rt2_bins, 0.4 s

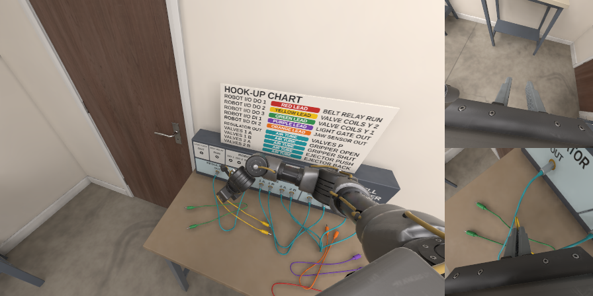R 578 -208 940, 39 20 -90, 43 -90 -2, 2. L 119 644 1042, 47 50 -73, 73 -68 0, 30. Base. Head -21 40. Camera 129 -31 1627, 71 -28 -64, -36 -93 0

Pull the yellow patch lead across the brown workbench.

0 91 160 172 153 105 111 255 128 128 128 128 128 128 186 128 128 128 128 128
